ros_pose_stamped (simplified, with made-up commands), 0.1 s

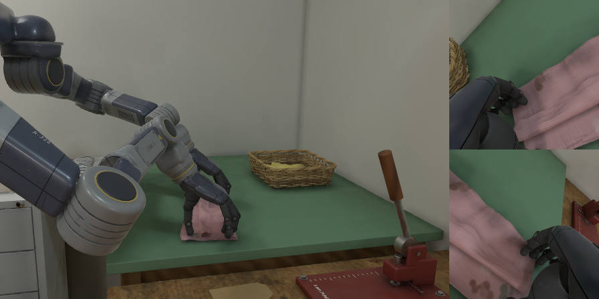R 475 88 17, -3 0 -100, 99 14 -3, 64, tips 15 9 124, 21 85 125, 4 90 125, -12 86 122, -28 88 110. L 467 285 17, -2 0 -100, -100 -5 2, 67, tips 15 -7 125, 21 -87 125, 4 -92 125, -12 -87 122, -28 -90 109. Base. Camera 472 -776 385, 4 98 -21, 100 -4 2
right_pose: {position: {x: 0.4750, y: 0.0876, z: 0.0173}, orientation: {x: -0.658, y: -0.753, z: 0.012, w: 0.011}}
right_gripper: {position: 0.0637}
right_thumb: {thumb_x: 0.0150, thumb_y: 0.0088, thumb_z: 0.1242}
right_index: {index_x: 0.0211, index_y: 0.0849, index_z: 0.1252}
right_middle: {middle_x: 0.0044, middle_y: 0.0901, middle_z: 0.1247}
right_ring: {ring_x: -0.0122, ring_y: 0.0856, ring_z: 0.1221}
right_little: {little_x: -0.0280, little_y: 0.0877, little_z: 0.1095}
left_pose: {position: {x: 0.4674, y: 0.2847, z: 0.0166}, orientation: {x: 0.726, y: -0.688, z: -0.009, w: 0.008}}
left_gripper: {position: 0.0672}
left_thumb: {thumb_x: 0.0146, thumb_y: -0.0073, thumb_z: 0.1246}
left_index: {index_x: 0.0212, index_y: -0.0870, index_z: 0.1252}
left_middle: {middle_x: 0.0040, middle_y: -0.0921, middle_z: 0.1245}
left_ring: {ring_x: -0.0123, ring_y: -0.0869, ring_z: 0.1215}
left_little: {little_x: -0.0277, little_y: -0.0896, little_z: 0.1091}
base: {forward: 0.0000, left: 0.0000, turn_left: 0.000}

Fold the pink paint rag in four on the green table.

right_pose: {position: {x: 0.4718, y: 0.0877, z: 0.0177}, orientation: {x: -0.657, y: -0.753, z: 0.013, w: 0.012}}
right_gripper: {position: 0.0718}
right_thumb: {thumb_x: 0.0150, thumb_y: 0.0038, thumb_z: 0.1242}
right_index: {index_x: 0.0211, index_y: 0.0899, index_z: 0.1252}
right_middle: {middle_x: 0.0044, middle_y: 0.0951, middle_z: 0.1257}
right_ring: {ring_x: -0.0122, ring_y: 0.0896, ring_z: 0.1211}
right_little: {little_x: -0.0270, little_y: 0.0908, little_z: 0.1085}
left_pose: {position: {x: 0.4641, y: 0.2837, z: 0.0158}, orientation: {x: 0.726, y: -0.688, z: -0.010, w: 0.010}}
left_gripper: {position: 0.0746}
left_thumb: {thumb_x: 0.0147, thumb_y: -0.0036, thumb_z: 0.1246}
left_index: {index_x: 0.0212, index_y: -0.0899, index_z: 0.1252}
left_middle: {middle_x: 0.0040, middle_y: -0.0967, middle_z: 0.1248}
left_ring: {ring_x: -0.0123, ring_y: -0.0906, ring_z: 0.1215}
left_little: {little_x: -0.0276, little_y: -0.0925, little_z: 0.1082}
